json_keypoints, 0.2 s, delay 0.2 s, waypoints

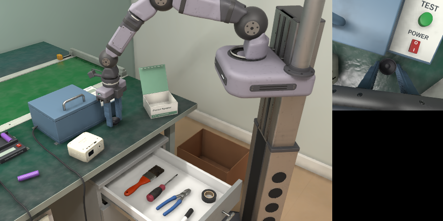R 544 -106 779, 1 -1 -100, -59 -81 0, 48. Camera 405 1030 1512, -6 -85 -52, -100 7 0
{"arm": {"points": [543.3, -104.7, 898.8, 564.3, -78.3, 778.7, 524.3, -133.5, 778.9]}}

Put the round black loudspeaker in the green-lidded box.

{"arm": {"points": [543.6, -105.2, 903.3, 563.8, -79.6, 783.3, 525.8, -132.1, 783.2]}}
